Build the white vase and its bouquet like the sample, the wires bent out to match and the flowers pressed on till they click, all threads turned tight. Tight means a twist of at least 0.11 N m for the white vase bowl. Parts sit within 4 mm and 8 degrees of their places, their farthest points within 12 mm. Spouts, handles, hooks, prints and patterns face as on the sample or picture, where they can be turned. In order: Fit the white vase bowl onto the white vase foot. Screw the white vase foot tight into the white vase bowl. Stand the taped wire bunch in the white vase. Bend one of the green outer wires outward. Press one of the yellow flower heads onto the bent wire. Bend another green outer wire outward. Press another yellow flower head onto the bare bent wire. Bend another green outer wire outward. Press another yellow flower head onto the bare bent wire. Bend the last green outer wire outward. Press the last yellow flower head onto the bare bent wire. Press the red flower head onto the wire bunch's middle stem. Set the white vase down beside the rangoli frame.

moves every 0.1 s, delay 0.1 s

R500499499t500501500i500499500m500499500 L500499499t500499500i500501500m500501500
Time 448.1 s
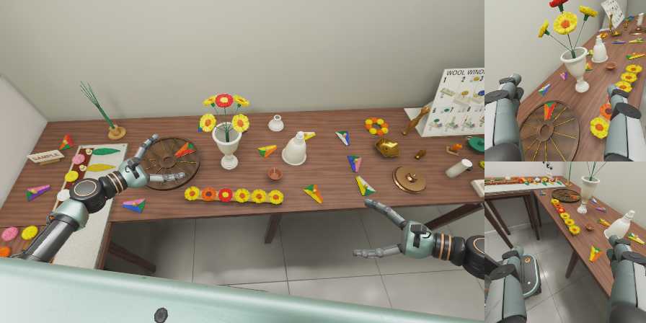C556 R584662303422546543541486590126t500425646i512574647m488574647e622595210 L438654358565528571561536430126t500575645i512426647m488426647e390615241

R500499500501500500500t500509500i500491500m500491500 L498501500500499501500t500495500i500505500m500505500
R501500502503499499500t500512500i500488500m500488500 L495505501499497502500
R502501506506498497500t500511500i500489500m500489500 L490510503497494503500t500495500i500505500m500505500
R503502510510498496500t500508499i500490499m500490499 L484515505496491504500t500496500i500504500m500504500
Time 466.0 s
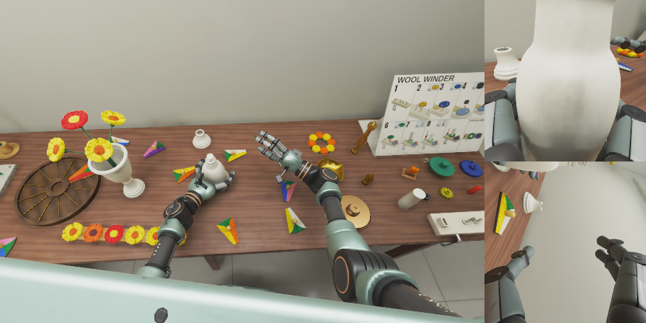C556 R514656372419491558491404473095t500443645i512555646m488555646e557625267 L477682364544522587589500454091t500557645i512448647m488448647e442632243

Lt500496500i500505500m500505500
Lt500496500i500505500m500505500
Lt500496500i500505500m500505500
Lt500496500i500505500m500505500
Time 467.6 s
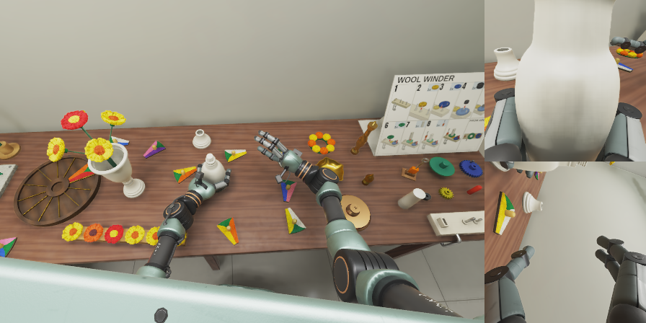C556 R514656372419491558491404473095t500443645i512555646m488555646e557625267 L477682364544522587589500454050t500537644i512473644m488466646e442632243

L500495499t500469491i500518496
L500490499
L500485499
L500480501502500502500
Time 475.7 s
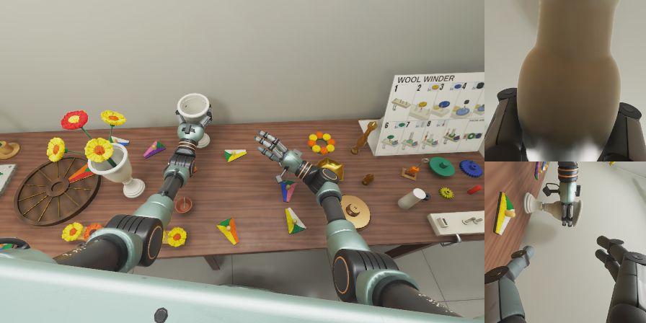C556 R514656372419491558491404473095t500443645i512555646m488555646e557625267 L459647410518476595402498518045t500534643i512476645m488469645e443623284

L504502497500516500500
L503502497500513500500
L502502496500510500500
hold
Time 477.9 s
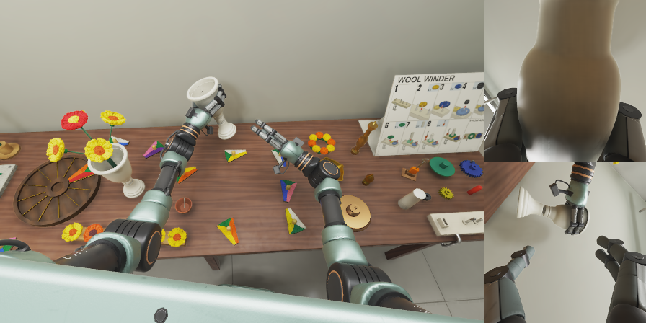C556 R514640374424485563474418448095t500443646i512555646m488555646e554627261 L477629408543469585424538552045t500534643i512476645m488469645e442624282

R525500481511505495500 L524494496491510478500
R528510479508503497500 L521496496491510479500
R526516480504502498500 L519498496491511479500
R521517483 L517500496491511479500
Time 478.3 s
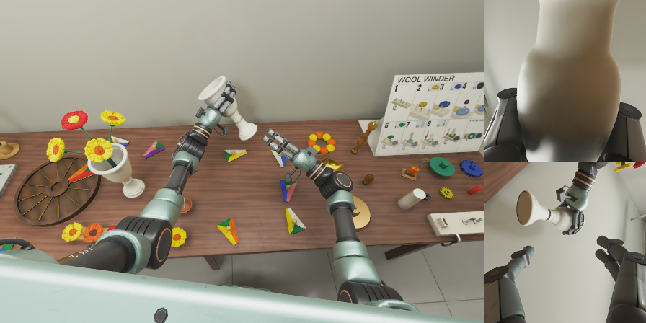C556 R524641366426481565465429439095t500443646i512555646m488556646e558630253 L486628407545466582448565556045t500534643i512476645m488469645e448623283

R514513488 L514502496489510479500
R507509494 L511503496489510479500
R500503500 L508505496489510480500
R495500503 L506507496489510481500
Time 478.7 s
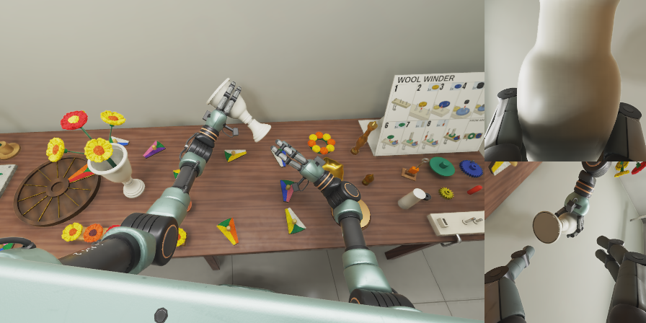C556 R529647363427481565464429439095t500443646i512555646m488556646e562630250 L492629406547464581480584550045t500534643i512476645m488469645e451622285

R494498504 L504507497490508485500
R495498503 L503505497492506487500
R496498501 L501503498494504491500
R498498500 L501501498496503494500
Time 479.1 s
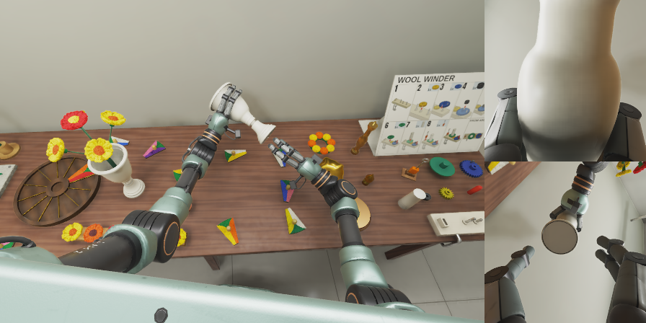C556 R527646364427481565464429439095t500443646i512555646m488556646e561630251 L494633405548464580503592539045t500534643i512476645m488469645e452621286

R499498500
hold
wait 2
R498499500
R496498503
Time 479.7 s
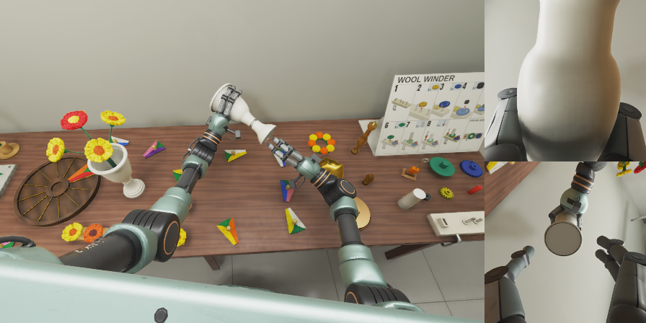C556 R527646365427481565464429439095t500443646i512555646m488556646e561630252 L494633404548464580507593537045t500534643i512476645m488469645e452621286

R492498507499499501500
R489497510499498502500 L499499499
R488498510499498502500
R489497510499498502500
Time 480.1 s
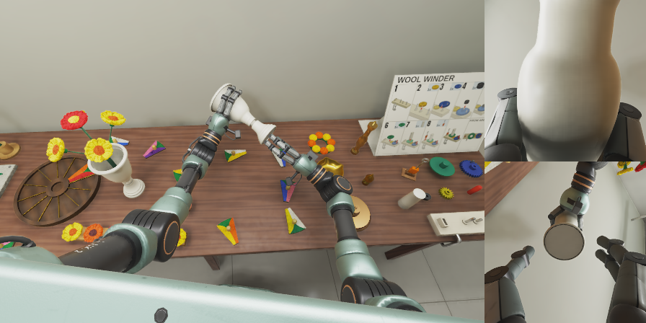C556 R524646368426481564466428440095t500443646i512555646m488556646e559629256 L494633404548464580507593537045t500534643i512476645m488469645e452621286

R492497508500498501500
R495498504
R498499501500499500500
R499499499
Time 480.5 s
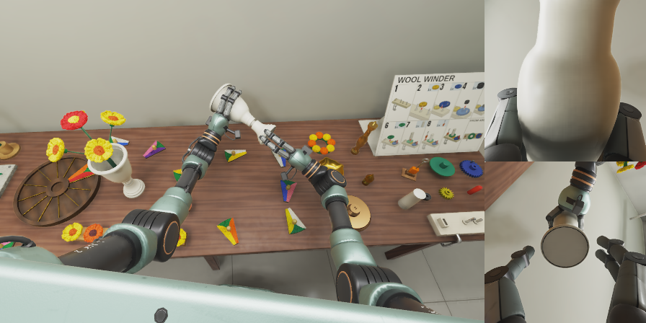C556 R521645371425480563469427439095t500443646i512555646m488556646e558627261 L494633404548464580507593537045t500534643i512476645m488469645e452621286

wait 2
Rt500506500i500495500m500495500
hold
Ri500495500m500495500
Ri500495500m500495500
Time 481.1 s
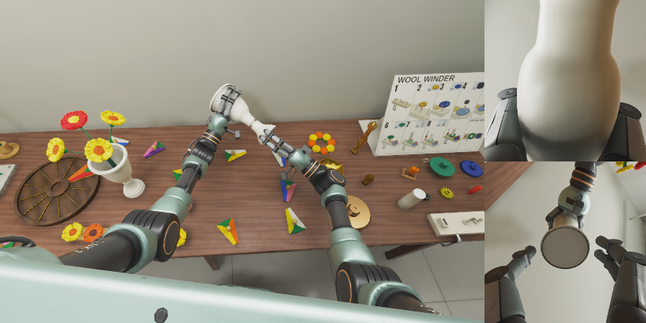C556 R520645371424480562469427439088t500447646i512553646m488553646e558627261 L494633404548464580507592537045t500534643i512476645m488469645e452621286

Rt500501500i500495500m500495500
Rt500501500i500495500m500495500
Rt500503500i500495500m500495500
Rt500504500i500495500m500495500
Rt500504500i500495500m500495500
Rt500504500i500495500m500495500
Rt500503500i500495500m500495500
Rt500504500i500499500m500495500
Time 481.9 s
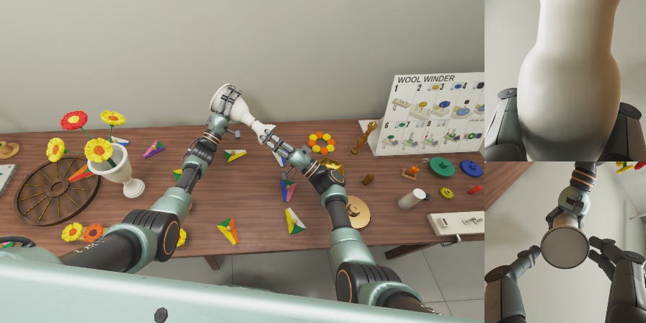C556 R520645371424480562469427439071t500453645i512542646m488542646e558627261 L494633404548464580507592537045t500534643i512476645m488469645e452621286

Rt500502500i500498500m500498500
Rt500511499i500491499m500492499
Rt500519498i500485498m500486498
Rt500522497i500483498m500483498
R500499499497500503500t500523497i500481498m500481498
R500499499492498507500
R499499499483496514500m500481497
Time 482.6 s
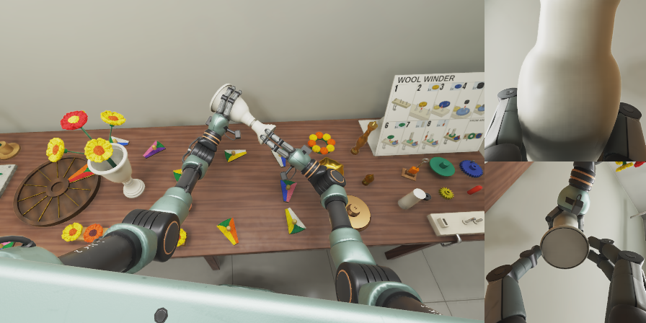C556 R520645371425479563472424441067t500456645i512540646m488540646e558627261 L494633404548464580507592538045t500534643i512476645m488469645e452621286

R499499499473493522500i500481497
R499499498466491528500
R499499498463490530500
R499499498462489532500
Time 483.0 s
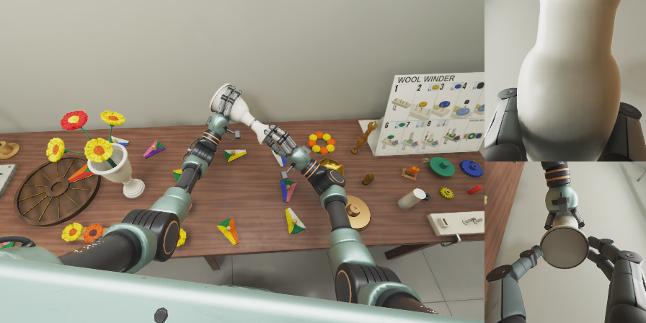C556 R520645371425480563506403476067t500456645i512540646m488540646e558627261 L494633404548464580507592538045t500534643i512476645m488469645e452621286

R499498498461489533500 L500498499499500499500
R499498499461489533500
R499498498462490531500
R499498498462490531500
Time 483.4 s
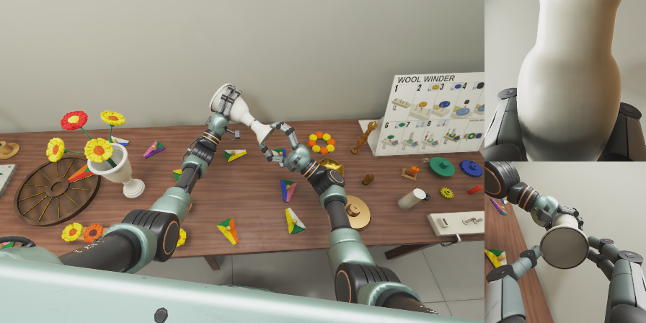C556 R520645371425480562549419533067t500456645i512540646m488540646e558627261 L494633404549464580508593537045t500534643i512476645m488469645e452621286

R500498498461490532500
R500498499462490532500
R500498499462490532500
R500497499462489533500
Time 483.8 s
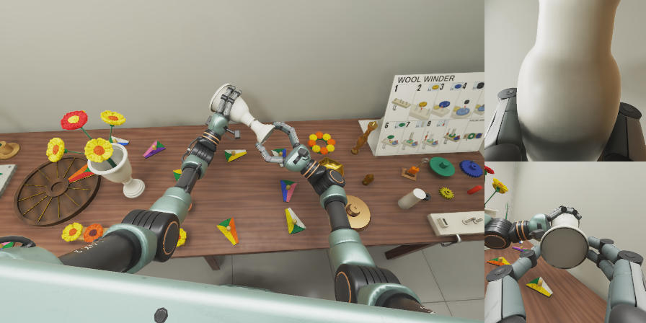C556 R520645371425480563566478572067t500456645i512540646m488540647e557627260 L494633404549464580508593537045t500534643i512476645m488469645e452621286

R500497498461489533500
R500497499462490532500
R500498499462490532500
R500498499462490532500
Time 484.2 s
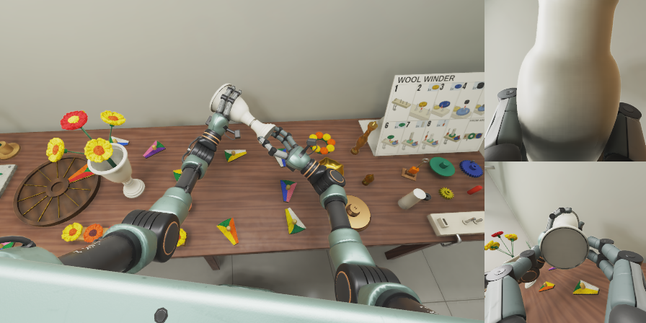C556 R520645371425480563547550573067t500456645i512540646m488540646e557627261 L494633404548464580508593536045t500534643i512476645m488469645e452621286

R500498499462490532500
R500498499462490532500
R500498499462489531500
R500498499461489532500
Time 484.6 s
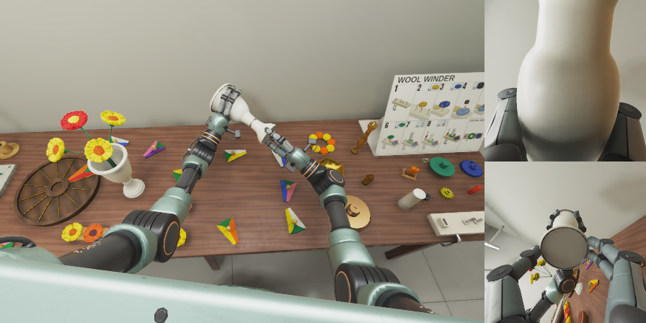C556 R520645371425480563504594535067t500456645i512540646m488540646e557627261 L494633404548464580508593536045t500534643i512476645m488469645e452621286

R501498500461490532500
R500498499462490532500
R500498499462490533500
R500499500462490532500
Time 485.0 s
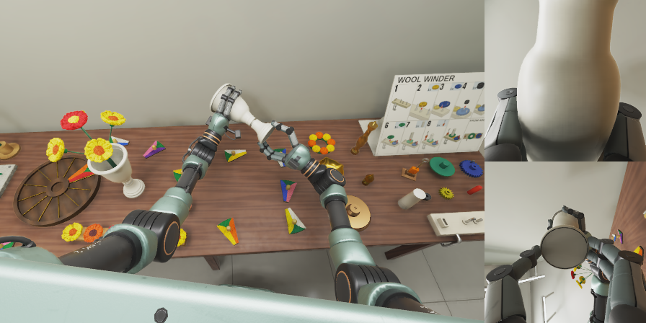C556 R520645372425480563458588477067t500456645i512540646m488540646e558627261 L494633405548464580508593537045t500534643i512476645m488469645e452621286

R500499500462490531500
R500499499462490532500
R500499499464490531500
R500499499469492526500
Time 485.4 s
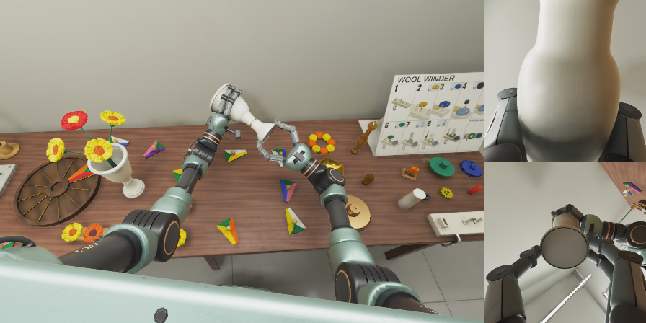C556 R520645372425480563435535433067t500456645i512540646m488540646e558627261 L494633405548464580508593537045t500534643i512476645m488469645e452621286

R500499499479494518500
R500499499487497511500
hold
hold
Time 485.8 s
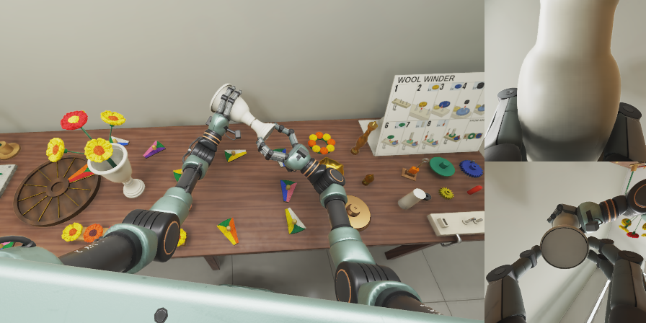C556 R520645372425480563436499423067t500456645i512540646m488540646e558627261 L494633404548464580508593537045t500534643i512476645m488469645e452621286

hold
R500499499500500500500t500512499i500490499m500491499
Rt500501500i500499500m500500501
Rt500498500i500502500m500501500
R500499499t500497500i500503500m500502500
Rt500496500i500503500m500503500
Rt500493500i500508500m500509500
Rt500496500m500509500
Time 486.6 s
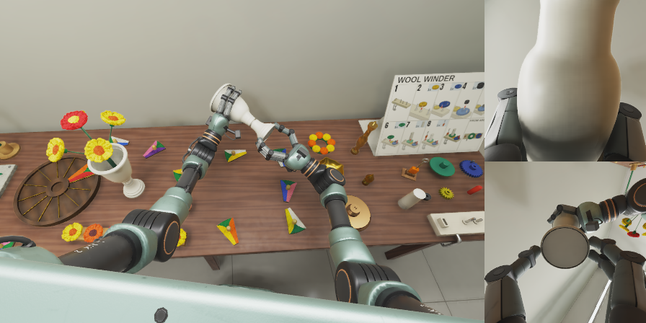C556 R520645372425480562436499423073t500453645i512544647m488543647e558627261 L494633404548464580507592537045t500534643i512476645m488469645e452621286

Ri500505500m500506500
hold
hold
R500499499503501497500m500499500
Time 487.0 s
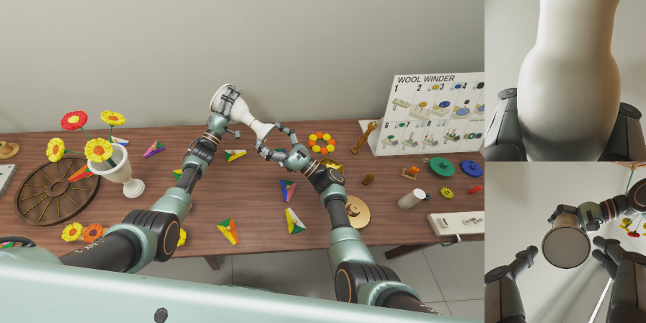C556 R520645372425480563436499423084t500449645i512550647m488551647e558627261 L494633404548464580508593537045t500534643i512476645m488469645e452621286

R500499499509503492500
R500498498519505485500
R500498498530508476500
R500498499537510469500
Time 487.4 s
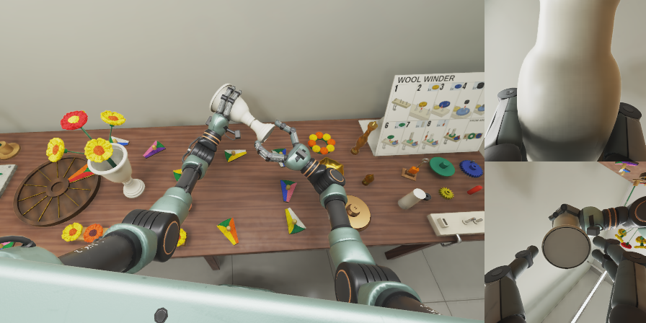C556 R520645372425480563434524429083t500449645i512550647m488550647e558627261 L494633404548464580508593537045t500534643i512476645m488469645e452621286

R500498499540511467500
R499498498542511465500
R499498498542511465500
R499498498542512465500
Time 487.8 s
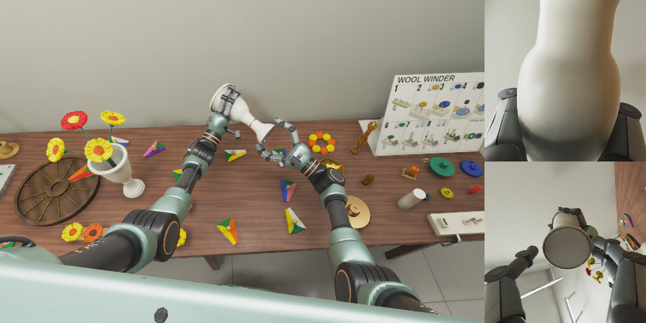C556 R520644372425480563454584471083t500449645i512550647m488550647e558627261 L494633404548464580508593537045t500534643i512476645m488469645e452621286

R500498498543512465500
R500499498542511465500
R499499498542511465500
R499499498542511465500
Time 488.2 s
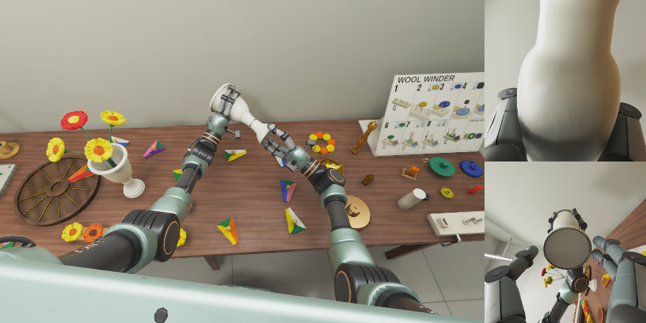C556 R520644372425480563503594534083t500449645i512550647m488550647e557627261 L494633404548464580508593537045t500534643i512476645m488469645e452621286

R499499498542511465500
R500499498542512465500
R500499498543512465500
R499499499542511465500
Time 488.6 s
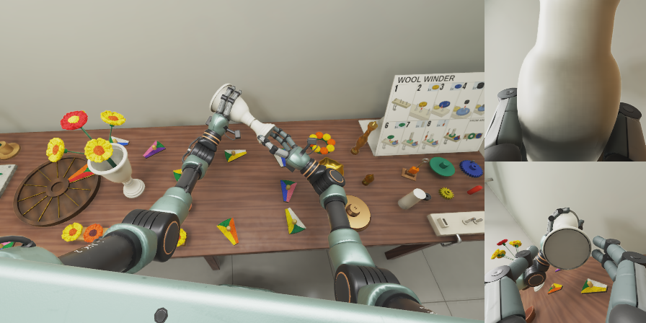C556 R520645371425480563550544574083t500449645i512550647m488550647e557627260 L494633404548464580508593537045t500534643i512476645m488469645e452621286

R499499499542511465500
R500500499543511465500
R500500499543511465500
R500499499541511466500
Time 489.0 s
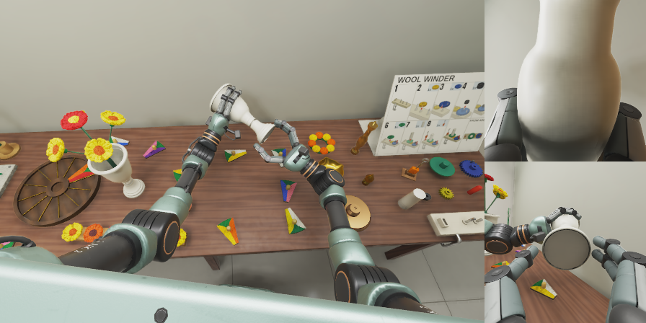C556 R519645371425479562565467568083t500449645i512550647m488550647e557627261 L494633404548464580508593537045t500534643i512476645m488469645e452621286

R500500499540511467500
R500500499534510472500
R500499499524507480500
R500499499514504488500
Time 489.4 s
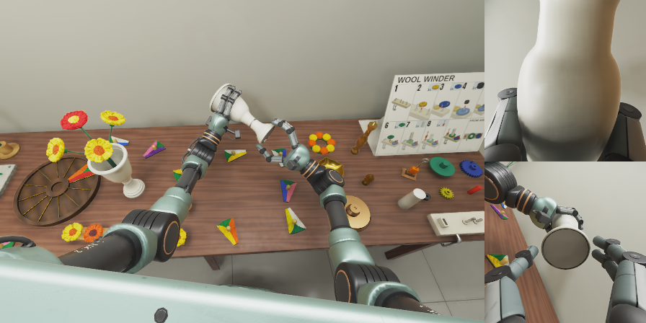C556 R519645372425479563546415527083t500449645i512550647m488550647e557627261 L494633404548464580508593537045t500534643i512476645m488469645e452621286

R500499499506501495500
hold
R500498499500500500500
hold
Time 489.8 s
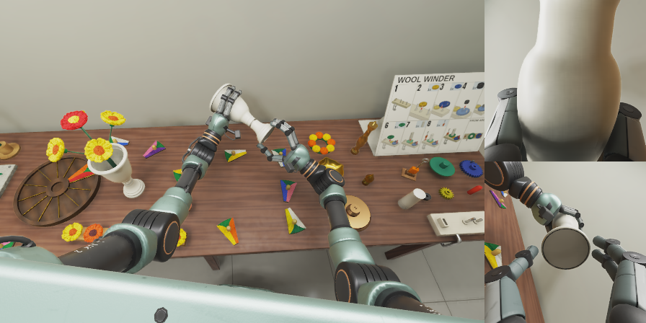C556 R519645372425480562540410519083t500449645i512550647m488550647e557627261 L494633404548464580508593537045t500534643i512476645m488469645e452621286

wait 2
Rt500504500i500496500m500497500
Rt500505500i500495500m500496500
Ri500495500m500496500
Rt500503500i500495500m500496500
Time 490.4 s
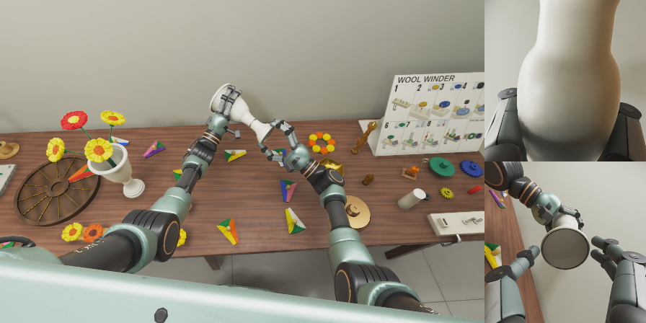C556 R519645372425480563540410519077t500452645i512546647m488547647e557627261 L494633404548464580508593537045t500534643i512476645m488469645e452621286

Ri500495500m500495500
Ri500495500
Rt500502500i500495500m500495500
Rt500503500i500501500m500495500
Rt500499500i500501500m500495500
Rt500505500i500496500m500497500
Rt500513499i500489499m500491499
Rt500522497i500483498m500485498
Rt500523497i500483498m500483498
R500499498495499504500t500523496i500482497m500482497
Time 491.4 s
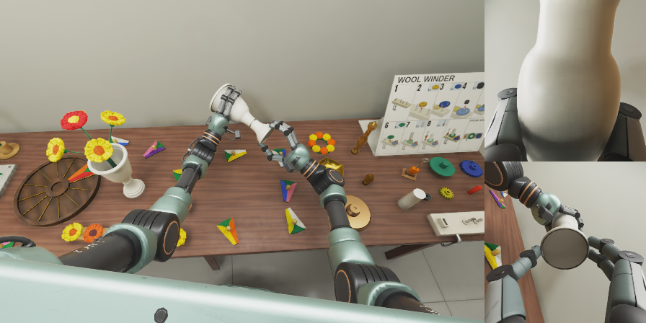C556 R519645372425480562540410519068t500456645i512541647m488541647e557627261 L494633404548464580507592537045t500534643i512476645m488469645e452621286

R500499498489497509500i500481497
R499499499480494516500
R500499499472492523500
R500499499467491527500
